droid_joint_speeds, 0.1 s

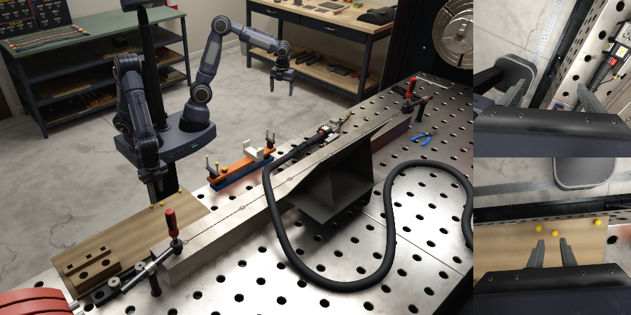R joints -29 33 -49 115 7 39 -19, 364 -275 952, 0 0 -100, -1 100 0, 27. L joints 58 7 16 90 -19 72 -107, 275 529 1100, 0 0 -100, 94 35 0, 92. Torso joints 557. Base. Camera 1516 -765 1988, -63 50 -59, 64 77 -2

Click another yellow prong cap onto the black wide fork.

[0.29, -0.02, 0.04, 0.03, 0.00, -0.11, -0.24, 0.76, -0.01, -0.01, 0.00, 0.01, 0.00, 0.00, 0.01, 0.16, 0.000, 0.000, 0.000, 0.00]
